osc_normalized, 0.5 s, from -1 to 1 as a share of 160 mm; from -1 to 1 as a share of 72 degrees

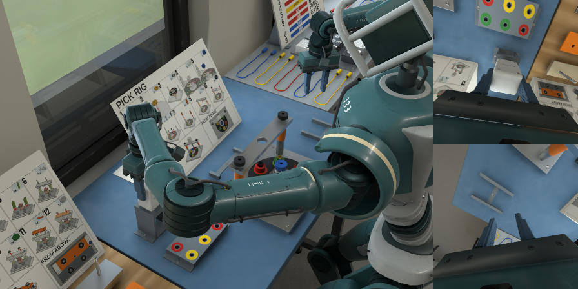R 334 -288 958, 0 0 -100, 70 71 0, 41. L 486 312 942, 0 1 -100, -1 100 1, 50. Base. Camera -139 934 1780, 44 -64 -63, -83 -56 -1

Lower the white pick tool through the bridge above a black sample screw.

[0.000, 0.000, 0.000, 0.000, 0.000, 0.000, 0.26, -0.002, 0.001, 0.419, 0.000, 0.000, 0.000, 0.35, 0.000, 0.000, 0.000]
